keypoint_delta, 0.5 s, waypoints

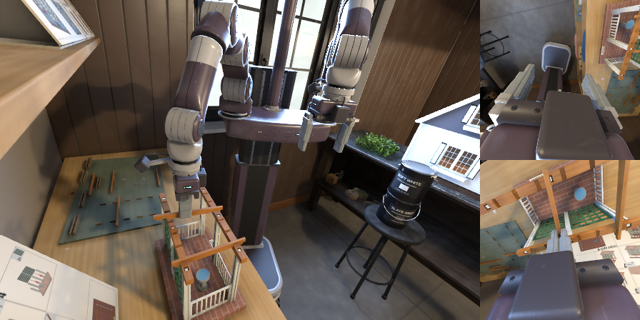R -96 371 413, -1 100 1, 33 2 -94, 5. L 239 205 524, 0 100 0, -99 0 -14, 94. Base. Camera 1448, 5 46 89, 99 -11 0

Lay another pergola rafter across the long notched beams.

R537500453501500492503500504 L500500500500500500500500500 B500500500
